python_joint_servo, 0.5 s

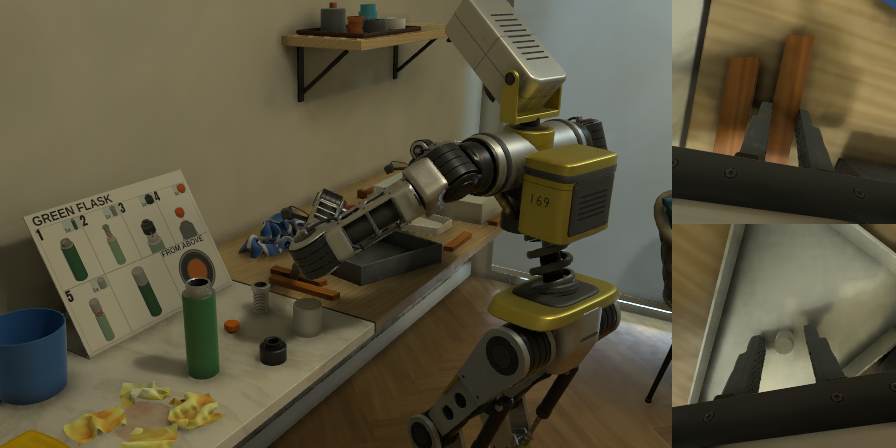R joints 68 25 -69 50 -104 77 -42, 603 -203 800, 10 19 -98, 89 -46 0, 41. L joints 34 55 -49 113 -142 82 65, 457 292 800, 39 13 -91, 32 -95 0, 25. Torso joints 375. Base. Camera -852 1203 1491, 74 -58 -34, -62 -79 0
right.servo_j([1.190, 0.440, -1.204, 0.873, -1.818, 1.338, -0.731])
right.gripper.move(0.041)
left.servo_j([0.586, 0.965, -0.847, 1.972, -2.476, 1.436, 1.142])
left.gripper.move(0.025)
torso.move(0.375)
base.move(0.000, 0.000, 0.000)

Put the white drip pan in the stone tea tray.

right.servo_j([1.191, 0.439, -1.204, 0.873, -1.818, 1.339, -0.731])
right.gripper.move(0.001)
left.servo_j([0.584, 0.965, -0.848, 1.970, -2.477, 1.433, 1.142])
left.gripper.move(0.000)
